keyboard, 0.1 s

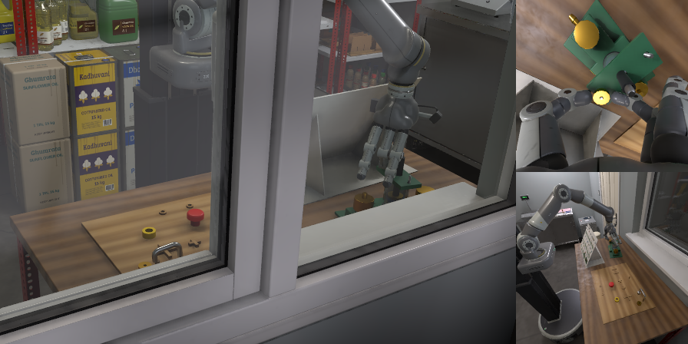R 357 688 1544, 0 100 0, -46 0 -89, 29, tips 0 -28 157, 30 113 167, 0 25 160, -30 120 161. Base. Camera 1641, 2 43 90, 100 -6 0

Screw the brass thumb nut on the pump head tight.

> ring 0 1 -2
